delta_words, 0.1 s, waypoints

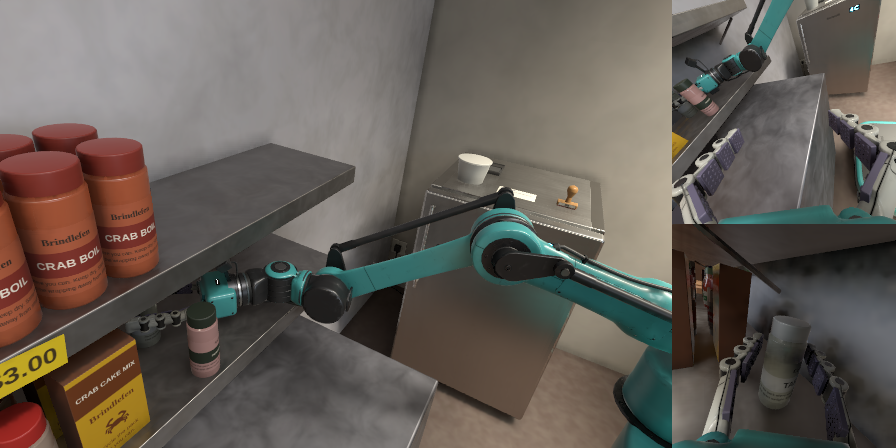R -297 476 538, -91 0 -43, -43 0 91, 62. L 85 488 245, 1 38 93, 98 17 -8, 116. Camera 549, 4 46 89, 100 -9 0

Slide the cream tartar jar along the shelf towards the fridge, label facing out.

R right 1 tipaway 0 close 56 L right 0 tipaway 0
